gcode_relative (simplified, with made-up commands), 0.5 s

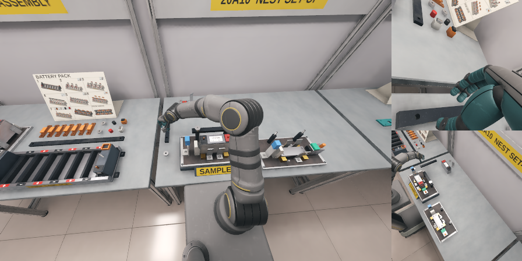R 500 282 98, 1 0 -100, 71 70 1, 37, tips 13 15 104, 18 64 106, 3 64 105. Base. Head -6 53. Camera 14 152 691, 60 -6 -80, -10 -100 0

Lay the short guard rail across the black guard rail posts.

G91 G1 X31.4 Y0.2 Z-23.5 A-0.2 B0.1 C20.5 S36.9
